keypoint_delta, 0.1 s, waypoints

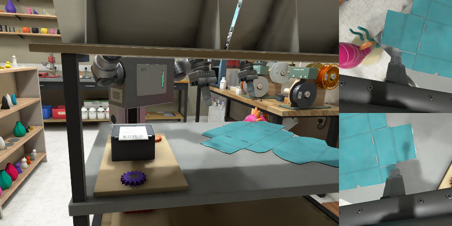R 152 151 822, 25 94 -24, -70 0 -71, 0. L 414 151 1087, 24 94 -24, -71 0 -71, 0. Base. Camera 289, 1 23 97, 100 -3 0

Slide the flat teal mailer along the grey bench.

R496595496501501503495500497 L498595491497500500497500501 B500500500
